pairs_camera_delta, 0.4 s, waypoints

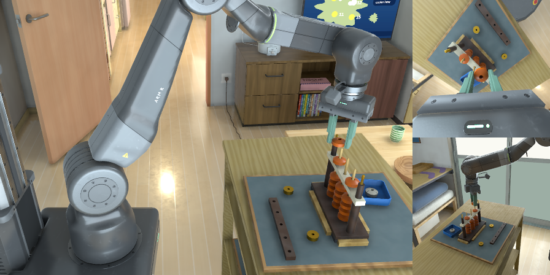R 317 6 974, 0 86 51, -81 -30 50, 32. Base. Camera 1534, 0 -86 -51

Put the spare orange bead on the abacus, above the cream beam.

position x=+29 y=+20 z=+10 rotation rx=+0.0 ry=-30.3 rz=-18.4 grip=-3 | base forward=+0 left=+0 turn_left=+0.0
